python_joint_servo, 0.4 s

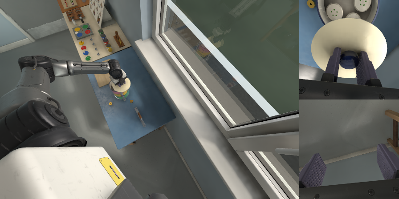R joints -36 29 -95 93 -41 -72 135, -288 -111 166, 0 0 -100, 42 91 0, 94. L joints 0 68 -33 100 59 -65 -68, 340 482 253, 0 0 -100, 100 -4 0, 31. Torso joints 679. Base. Head 46 69. Camera 199 40 1002, 25 26 -93, 72 -69 0
right.servo_j([-0.633, 0.503, -1.652, 1.615, -0.712, -1.261, 2.358])
right.gripper.move(0.094)
left.servo_j([0.000, 1.182, -0.573, 1.753, 1.031, -1.133, -1.194])
left.gripper.move(0.031)
torso.move(0.679)
base.move(0.000, 0.000, 0.000)
head.move(0.809, 1.201)

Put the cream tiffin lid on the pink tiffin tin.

left.servo_j([-0.041, 1.200, -0.564, 1.569, 1.129, -1.010, -1.355])
left.gripper.move(0.000)
